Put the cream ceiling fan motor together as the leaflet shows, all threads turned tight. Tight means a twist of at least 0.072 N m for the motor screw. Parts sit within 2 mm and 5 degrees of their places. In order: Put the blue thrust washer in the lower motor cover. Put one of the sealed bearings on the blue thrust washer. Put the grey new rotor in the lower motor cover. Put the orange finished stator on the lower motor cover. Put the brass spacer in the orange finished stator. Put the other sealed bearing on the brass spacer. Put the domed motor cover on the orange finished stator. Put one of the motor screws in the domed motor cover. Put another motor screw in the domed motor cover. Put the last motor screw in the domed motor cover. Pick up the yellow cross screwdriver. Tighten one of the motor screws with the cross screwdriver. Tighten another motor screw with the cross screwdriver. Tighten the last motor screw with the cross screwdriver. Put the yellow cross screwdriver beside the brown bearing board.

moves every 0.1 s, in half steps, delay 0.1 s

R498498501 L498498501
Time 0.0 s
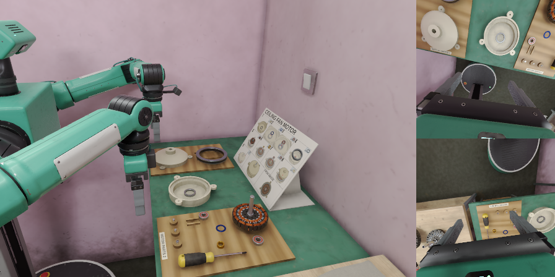C524 R458601386499600500473500596110e407561309 L452597481501600500528500404110e413556564

B501497501
B502488505
B504476510
B506463515
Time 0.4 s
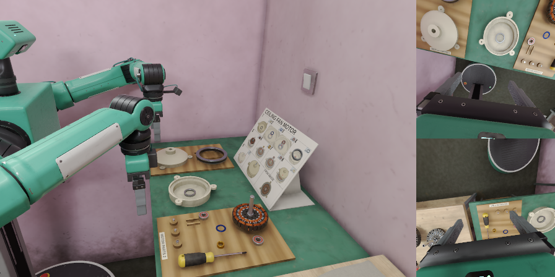C524 R460601384500600499471501596110e412561306 L453597479501600499529499404110e414556561

B508453519
B510444523
B511439525
B512435527
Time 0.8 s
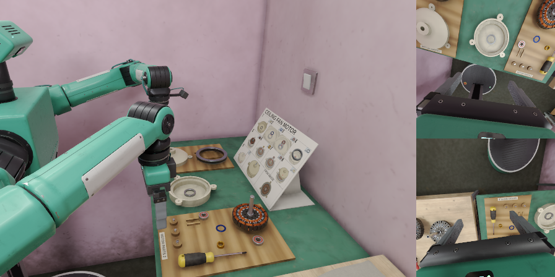C524 R475601372499600500466500594110e431561292 L462597466501600500535500406110e417556546

B512434527
B511436527
B510440525
L494498504 B510446522
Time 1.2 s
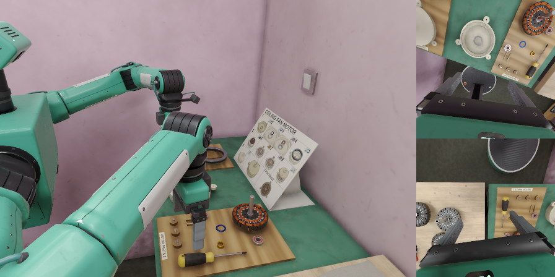C524 R493602358499600500458500591110e455561276 L473597452500600500542500409110e422556529

B508454519
B506465515
B504476510
B502489504
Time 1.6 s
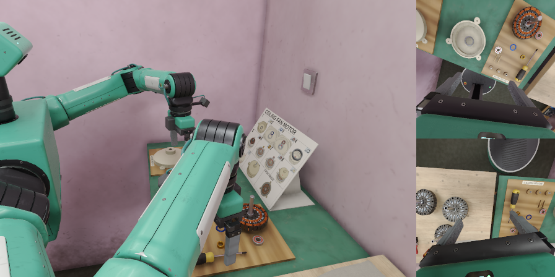C524 R504601352499600500454500589110e470561268 L480597444500600500546500411110e425556519

hold
hold
hold
hold
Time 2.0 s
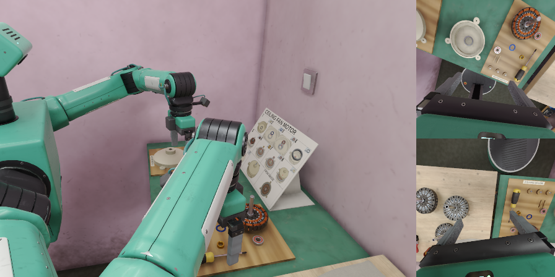C524 R504601352500600499454500589110e470561267 L479597445501600500546499411110e425556518

hold
hold
hold
hold
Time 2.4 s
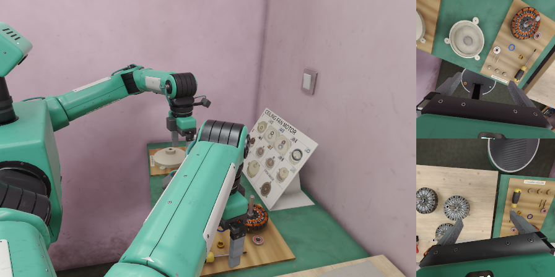C524 R504601352499600500454500589110e470561267 L480597444501600500546500411110e425556518

hold
hold
R502518529500500500460 L506510529500498500475
R503540563500500500460 L513524561500496500500
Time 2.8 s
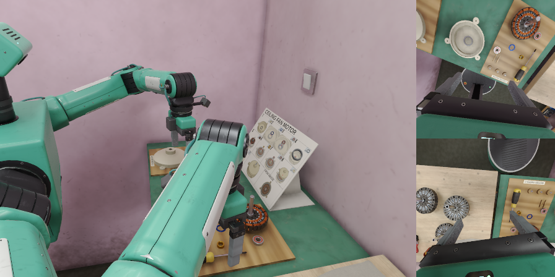C524 R505603353500600500454500589098e472560268 L480598445501600500547500412095e425556519

R507556589500500500460 L520534589500494500500
R508560596500500500472 L524538600500492500500
R508564596e561458586 L524538600500492500500
R506564596e561466595 L524536595500494500500
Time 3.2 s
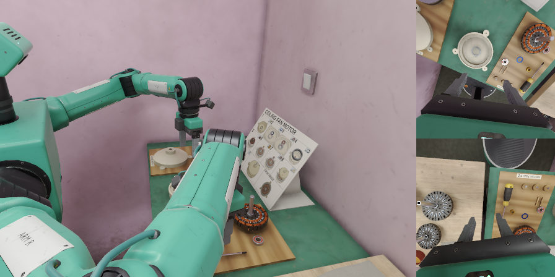C524 R507615372499600499454501589048e483551283 L485606465500600500551500414085e418562528

R508562596e560476599 L524536595500494500500
R507562598e558488602 L523536597501494498500
R509564599e555496608 L524538600501492498500
R507564598e551506608 L524538600501492498500
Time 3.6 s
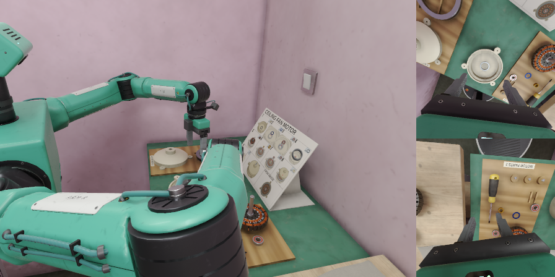C524 R509629392499600499454501589048e495548304 L491614485500600500555500417085e412568534

R507564598e546514610 L523538597500492500500
R510562597503500499500e539520609 L523536597500494500500
R510562597e534526611 L526536596500494500500
R508560592 L525538598501492498500
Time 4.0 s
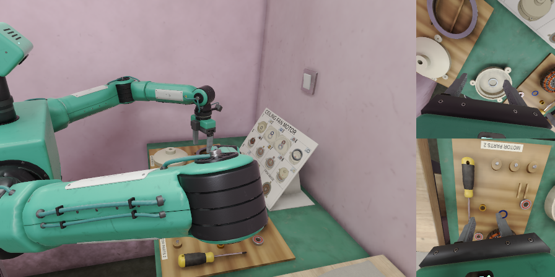C524 R511643412499600499454500589048e504551327 L496622506500600499559500419085e409572537

R505550578 L525538598501492498500
R505534555 L524536595501494498500
R503518530 L525536593503494499500
R501506512 L525534593503492499500
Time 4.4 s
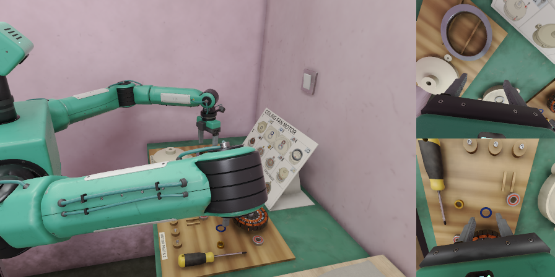C524 R512651425500600499454500589048e506556340 L502630527500600500563500423085e409576537

L525536593500492500500
L524534591500494500500
L521528574501494498500
L515518553
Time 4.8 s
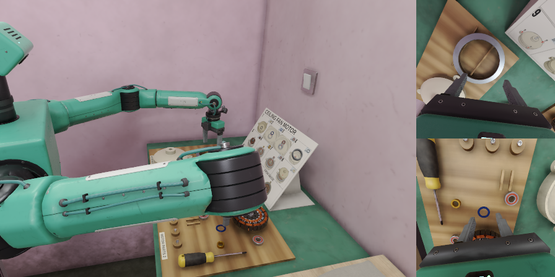C524 R513651425500600500454500589048e507556341 L507638545500600499567500426085e414580533

L507508528
L502500510
hold
hold
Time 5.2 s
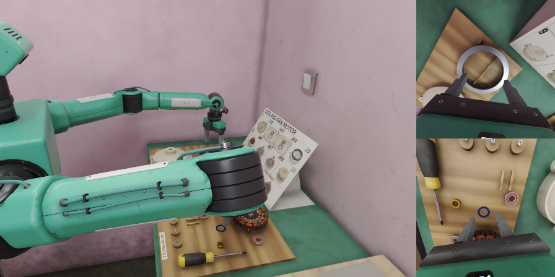C524 R513651425500600500454500589048e506556341 L508639549500600500568500426085e416581532

hold
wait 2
R497498496 L495496496
hold
hold
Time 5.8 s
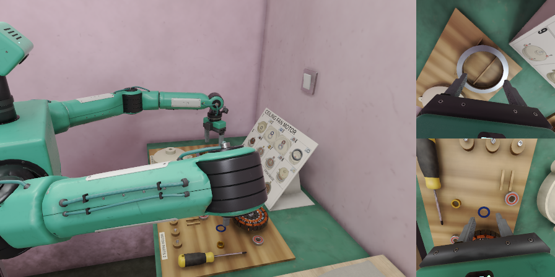C524 R513651425500600500454500589048e506556340 L508639549500600500568500426085e416581532

hold
R496500498
R497504496
R498508495
R498508495
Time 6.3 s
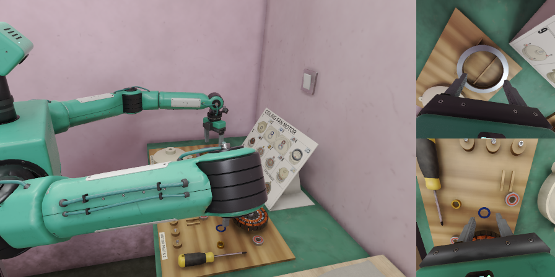C524 R513652424500600500454500589048e507557340 L508639549500600500568500426085e416581532

R498508495
R498510495
R498510495
R497510496
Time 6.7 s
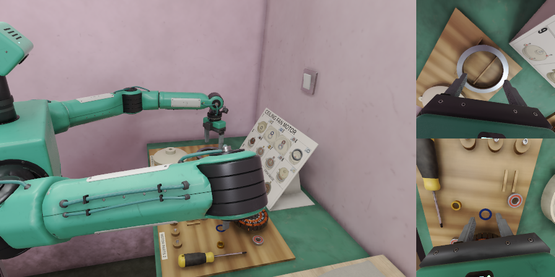C524 R512654424500600500454500589048e507558340 L508639549500600500568500426085e416581532

R496510498
R498510499
R498508499
R498508499
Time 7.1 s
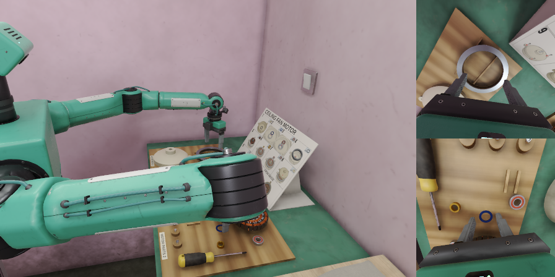C524 R512657423500600500454500589048e507559340 L508639549500600500568500426085e416581532

R498510499
R498510499
R498510499
R498508499
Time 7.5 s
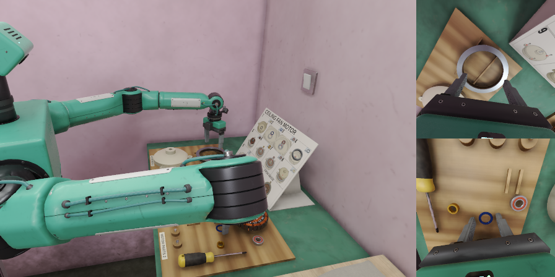C524 R512659424500600500454500589048e507561341 L508639549500600500568500426085e416581532

R499510497e500502509
R499510497e500502509
R498498499e502508501
hold
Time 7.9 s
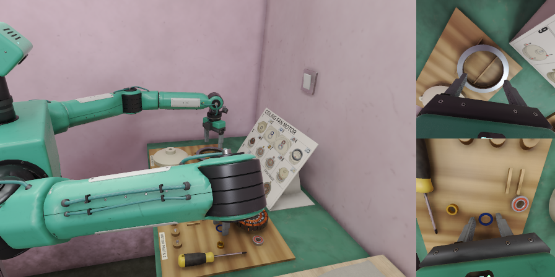C524 R512660423500600499454501589048e507560342 L507639549500600500568500426085e416581532

hold
hold
hold
hold
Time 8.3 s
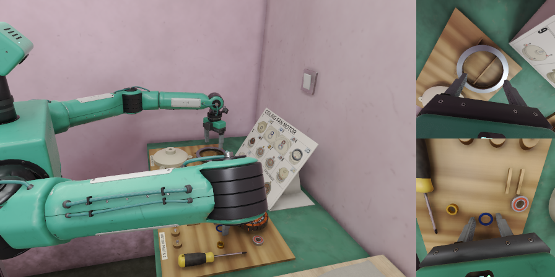C524 R512660423500600500454500589048e508561341 L508639549500600500568500426085e416581532

hold
R501498498
R501500498500500500480
hold
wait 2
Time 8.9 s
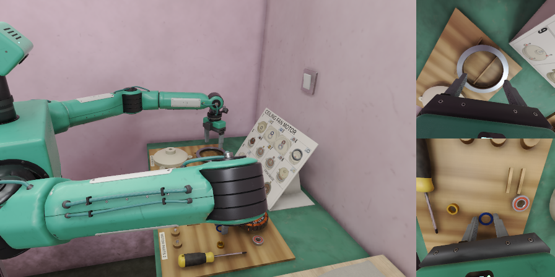C524 R513660423500600500454500589033e508561341 L508639549500600500568500426085e416581532

hold
hold
R493470506
R486442516
R471438542
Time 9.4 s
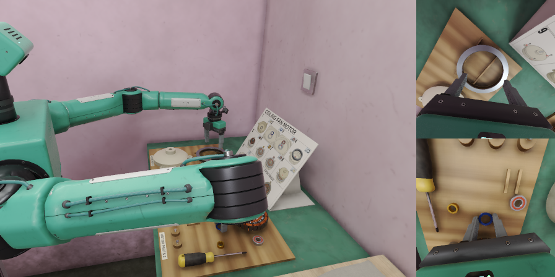C524 R512654425500600500454500589033e507558341 L508639549500600500568500426085e416581532

R457458568
R447480584e494490583
R447492590e492500593
R445498589e488502592
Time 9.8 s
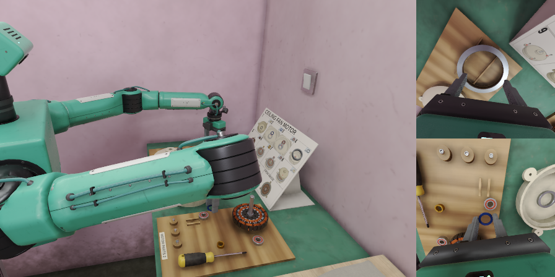C524 R502649441500600499454500589033e506556356 L508639549500600500568500426085e416581532

R446498587
R444498586
R444498586
R447500585
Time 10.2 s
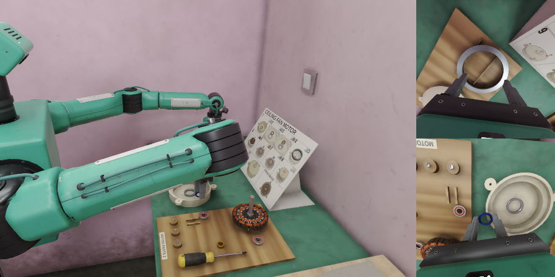C524 R491649460500600499454501589033e502557375 L508639549500600500568500426085e416581532

R451502581
R463514560e476520566
R478522534e485520542
R490518513e493516519
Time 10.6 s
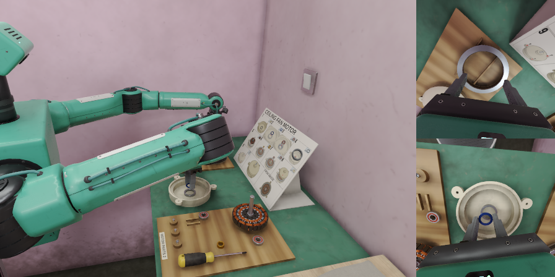C524 R484651473500600499454501589033e497560388 L507639549500600500568499426085e416581532

hold
hold
R500498496
hold
hold
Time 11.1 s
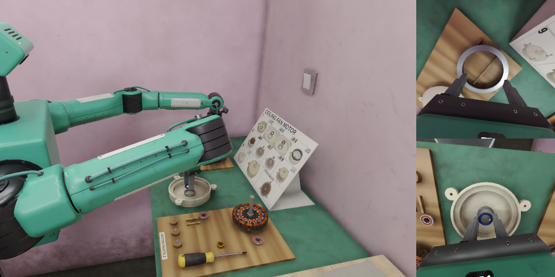C524 R483653474500600500454500589033e497561389 L508639549500600500568500426085e415581532

hold
R500498496
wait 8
R499500497
R501504498
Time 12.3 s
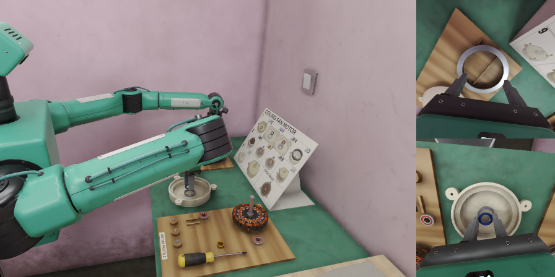C524 R484653474500600500454500589033e497561389 L508639549500600500568500426085e416581532

R501508498
R500510500
R500508500
R501508498
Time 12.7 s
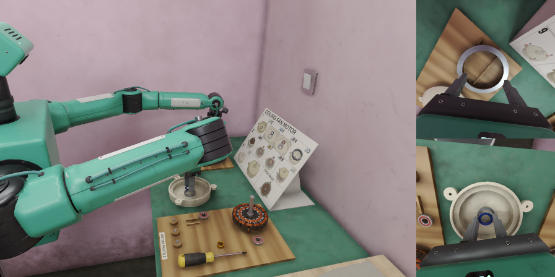C524 R484655474500600500454500589033e497563389 L508639549500600500568500426085e416581532

R501508498
R501508498
R499508497
R499508497
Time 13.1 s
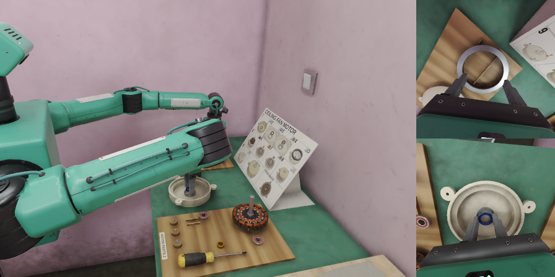C524 R484657474500600500454500589033e497564390 L508639549500600500568500426085e416581532

R499508497
R499508497
R499508497
R498508499
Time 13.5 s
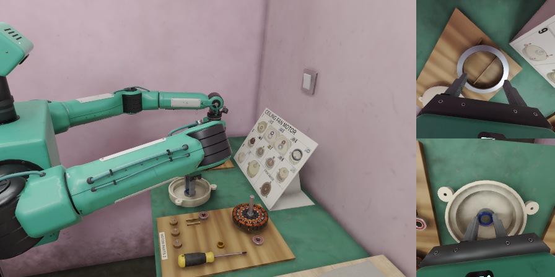C524 R484659474500600500454500589033e497565390 L508639549500600500568500426085e416581532

R499498497
hold
hold
hold
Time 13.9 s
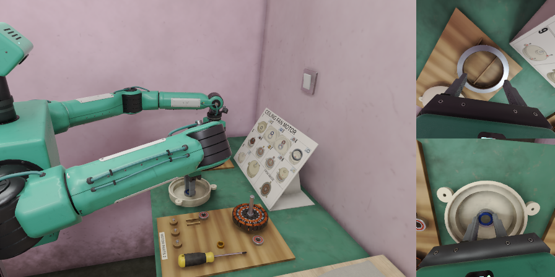C524 R484659474500600500454500589033e497565390 L508639549500600500568500426085e416581532

hold
hold
R499498497500500500510
hold
hold
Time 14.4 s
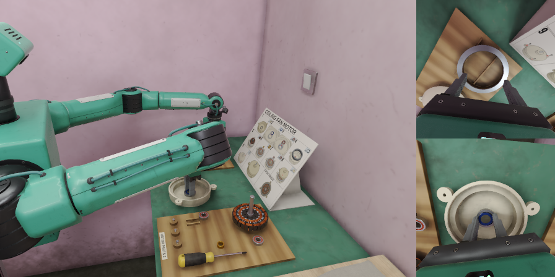C524 R484659474500600500454500589043e497565390 L508639549500600500568500426085e416581532

R498500499
hold
R499498497
R499496497
R499478497
R500454496
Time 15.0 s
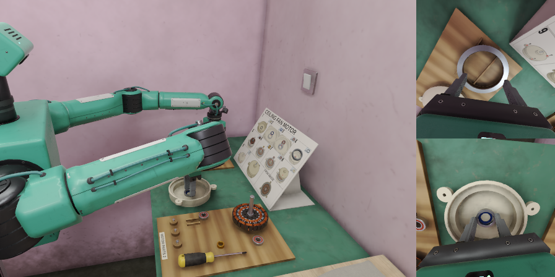C524 R484659474500600500454500589043e497564390 L508639549500600500568500426085e416581532

R504448482
R511458463502502501507
R522476440
R531490420500500500500
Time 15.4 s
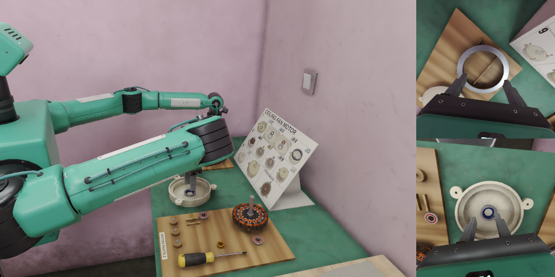C524 R486650469500600501455499589050e500559382 L507639549500600500568499426085e416581532

R534500408e525488423
R533500407e522490420
R532500409e519492418
R532500413e515496421
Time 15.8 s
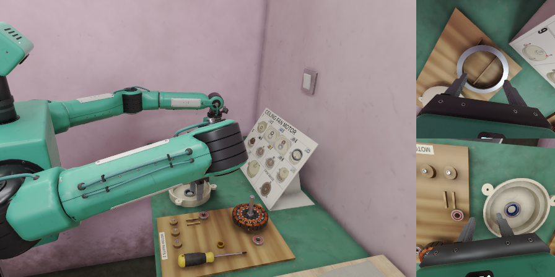C524 R492649451500600500454500589050e504556364 L508639549500600500568500426085e415581532

R527500429e511498434
R518500447e508502451
R508500468e504500473
R505500485
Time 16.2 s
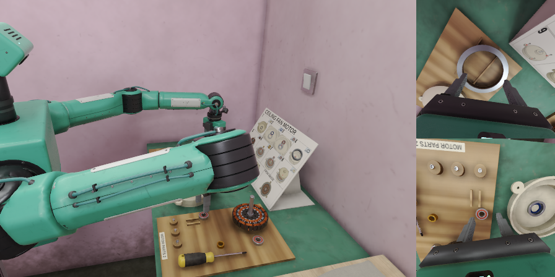C524 R498650438500600501454499589050e506555353 L508639549500600500568500426085e416581532

R500498496
hold
hold
hold
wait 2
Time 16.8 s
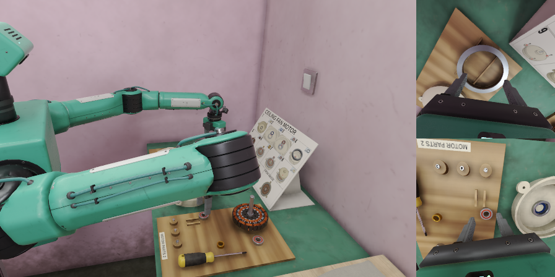C524 R498650437500600500454500589050e506555353 L508639549500600500568500426085e416581532

R498498499
R497498501
hold
R498498499
hold
R499500497
R500514500
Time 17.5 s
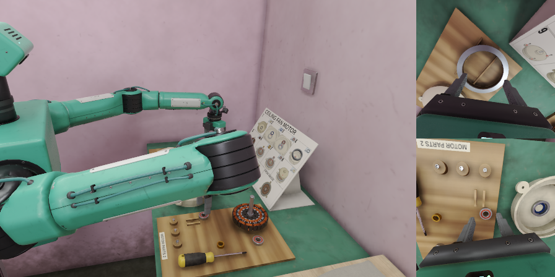C524 R498650437500600500454500589050e506555353 L508639549500600500568500426085e416581532

R500532500
R499540502
R499536502
R500520500
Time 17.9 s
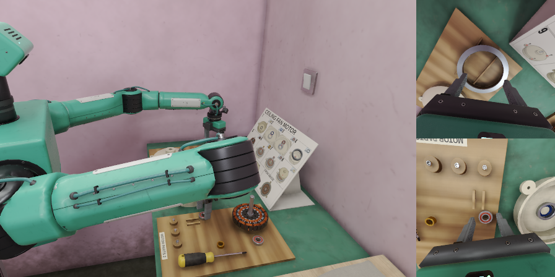C524 R498657438500600500454500589050e507559355 L508639549500600500568500426085e416581532

hold
hold
R499498497500500500475
hold
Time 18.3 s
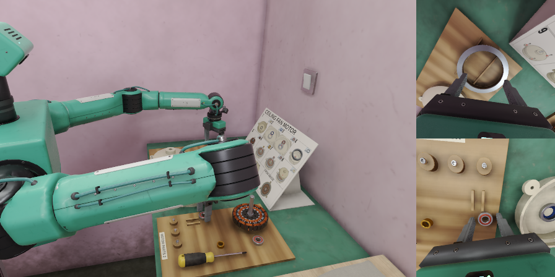C524 R498658438500600500454500589048e507560355 L508639549500600500568500426085e416581532

hold
hold
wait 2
R498490499 L493520501
R497478501 L488542503
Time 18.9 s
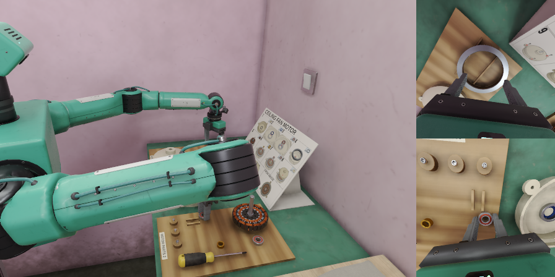C524 R498658438500600500454500589034e507560355 L508639549500600500568500426085e415582532

R492460512 L485556504
R486450531 L490554502
R475462559e488486554 L493544501
R467482580e484498581 L496534498500500500525
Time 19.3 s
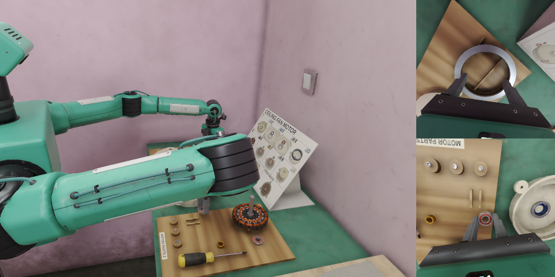C524 R496650442500600500454500589034e505556360 L506651550500600500568500426085e414587533

R461496592e481508593 L498518499
R462498595 L498508499
R462500590
R464500585 L496504498
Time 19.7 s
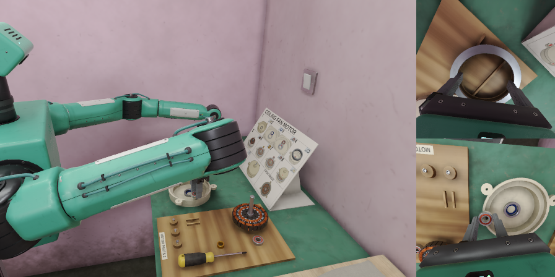C524 R489649461500600500454500589034e501558379 L506654550500600500567500426104e414589532

R473506567
R481512544
R491510520
hold
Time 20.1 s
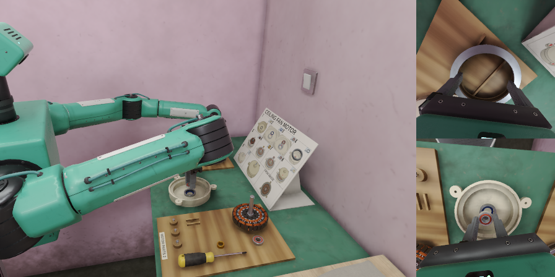C524 R484651474500600500454500589034e497562389 L506654550500600500567500426104e414588532

hold
hold
hold
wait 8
R501500498
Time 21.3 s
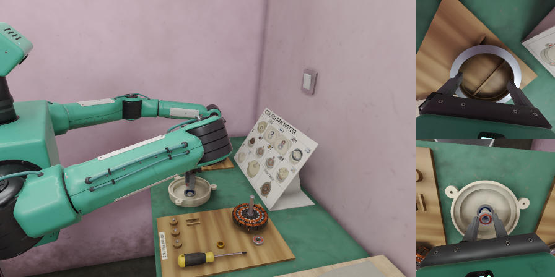C524 R484651474500600500454500589034e497562389 L506654550500600500567500426105e414589532

R501504498
R499508497
R499510497
R499510497
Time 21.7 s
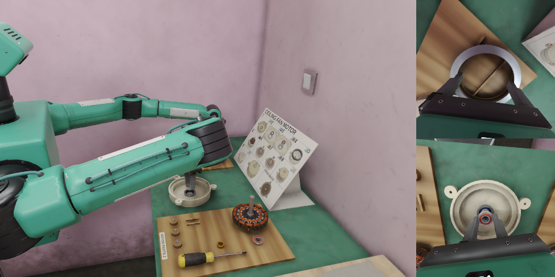C524 R484653474500600500454500589034e497563389 L506654550500600500567500426105e414589532

R501508498
R499508497
R499508497
R499510497
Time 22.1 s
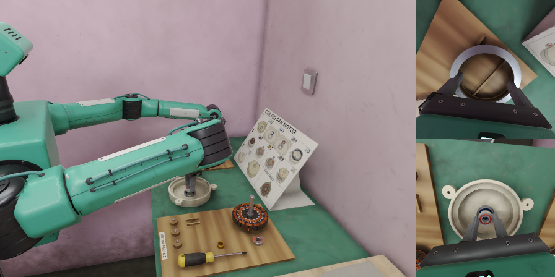C524 R485655474500600500454500589034e497564389 L506654550500600500567500426105e414589532

R499510497
R499508497
R499508497
R501508498
